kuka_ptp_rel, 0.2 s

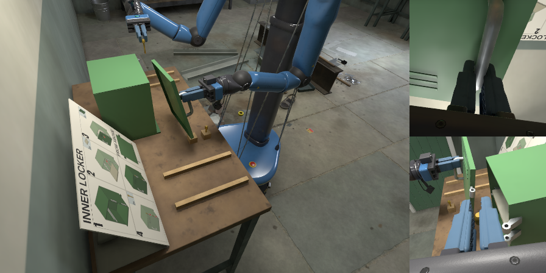R joints 33 18 104 -94 107 -60, 523 -252 1067, 35 91 -21, 93 -36 0, 12. L joints -12 -10 118 8 -20 -17, 577 95 1003, 96 -26 -3, 26 95 17, 12. Torso joints 647. Base. Camera 962 618 1477, -48 -51 -72, -76 65 4

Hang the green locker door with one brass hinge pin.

R: PTP_REL {A1 -0.01, A2 -0.01, A3 0.08, A4 -0.11, A5 -0.01, A6 0.20}
R: GRIP(0.0)
L: PTP_REL {A1 -6.32, A2 0.41, A3 -3.01, A4 -18.91, A5 3.39, A6 20.05}
L: GRIP(0.4)
